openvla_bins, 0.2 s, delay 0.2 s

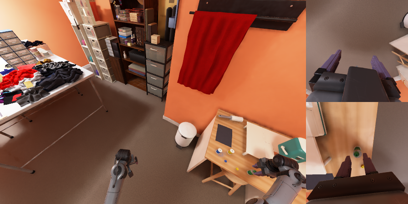R 713 472 703, 1 68 73, -39 68 -62, 37. L -171 456 747, 0 68 73, 96 -21 20, 94. Base. Camera 915, 0 -68 -73

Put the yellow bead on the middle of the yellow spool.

105 129 138 128 128 128 100 128 128 128 128 128 128 255 128 128 128
